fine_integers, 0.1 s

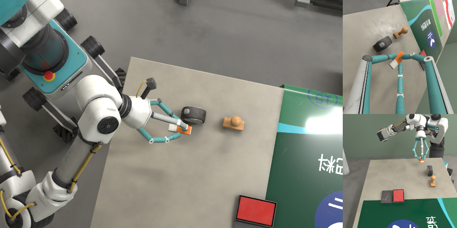R 632 117 122, 58 39 -71, 78 -52 35, 18, tips 0 -17 199, 10 5 197, -14 10 199. Camera 729 -25 1292, -12 13 -98, 69 72 1
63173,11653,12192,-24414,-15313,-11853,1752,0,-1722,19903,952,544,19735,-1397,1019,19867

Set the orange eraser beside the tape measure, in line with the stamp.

57082,11316,11162,-24372,-15435,-11731,252,0,-1261,19761,902,513,19714,-906,319,19671
